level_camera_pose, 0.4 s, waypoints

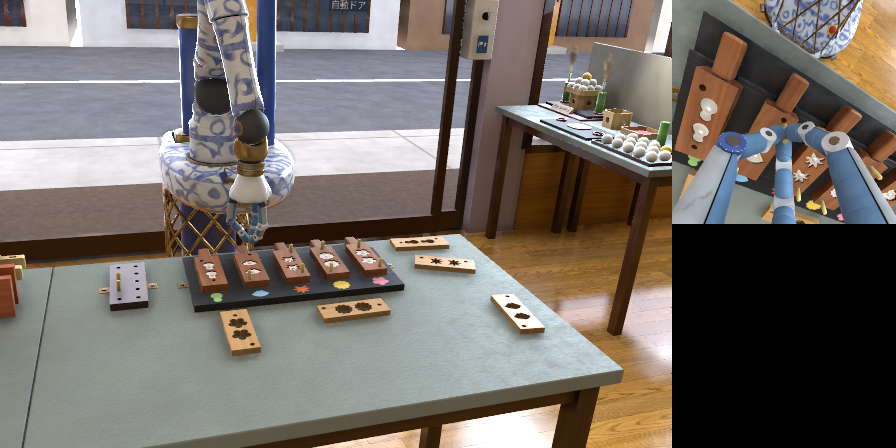R -163 588 1358, -1 100 0, 95 1 30, 2, tips 0 -8 145, 9 5 146, -8 4 146. Base. Camera 664, 2 37 93, 100 -5 0
R459647590499600500595501530002t500500500i500500500m500500500 B500500500

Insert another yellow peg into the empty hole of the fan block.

R459647590500600501595500530000t500513493i483491489m518491488
